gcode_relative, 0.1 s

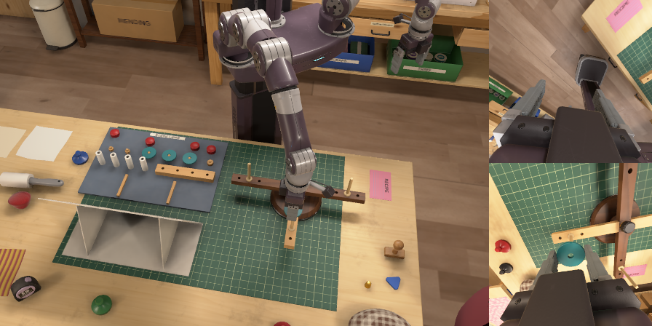R 573 -245 200, -1 0 -100, -81 58 1, 53. L 286 345 313, 0 0 -100, 0 -100 0, 94. Base. Camera 1168 -665 1311, -57 25 -78, 42 91 -1

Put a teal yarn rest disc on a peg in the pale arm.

T1 G91 G1 X0.9 Y1.7 Z-5.2 A0.0 B0.0 C0.0 S46.3
